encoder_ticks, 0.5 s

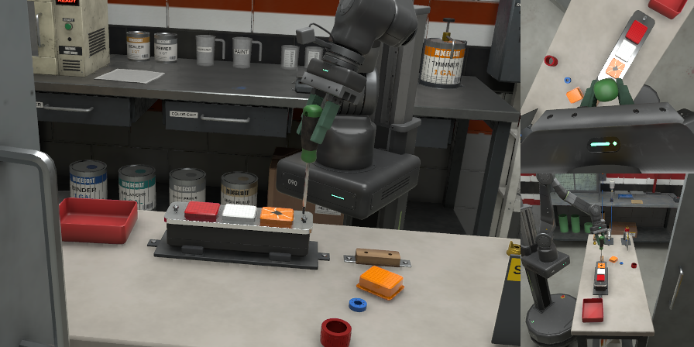R joints -39 16 106 -27 50 77, 461 154 241, 36 -15 -92, -37 -93 1, 32. Torso joints 527. Base. Camera 1318 695 546, -75 -56 -36, -62 79 5
1600,2232,3251,1742,2618,2924,32,527,0,0,2048

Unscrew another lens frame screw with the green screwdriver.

1605,2355,3067,1829,2935,3540,0,527,0,0,2048
